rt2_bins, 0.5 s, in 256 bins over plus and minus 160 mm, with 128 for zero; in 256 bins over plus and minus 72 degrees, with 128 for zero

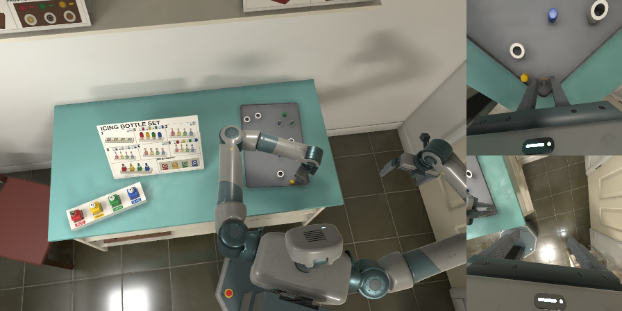R 481 -321 319, 0 0 -100, 0 -100 0, 128. L 493 17 20, 0 0 -100, 94 -34 0, 32. Base. Camera -121 212 1659, 36 8 -93, 27 -96 2

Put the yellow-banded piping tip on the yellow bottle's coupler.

0 128 128 128 128 128 128 0 128 129 134 128 128 128 255 128 128 128
